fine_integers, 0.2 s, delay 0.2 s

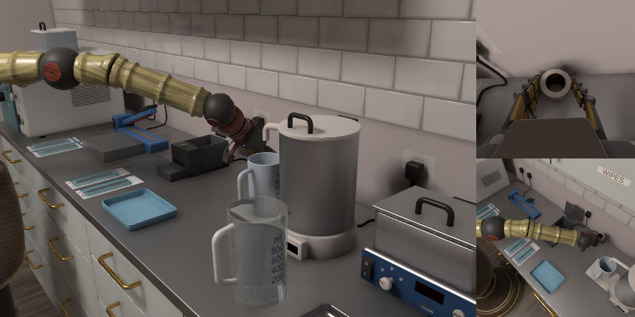R 160 -971 43, 50 -51 -71, -71 -71 1, 65. Camera -1098 -1046 519, 93 14 -34, 14 -99 -4
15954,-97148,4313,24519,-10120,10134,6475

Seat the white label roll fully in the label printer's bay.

15608,-95757,6413,24501,-10114,10143,6033
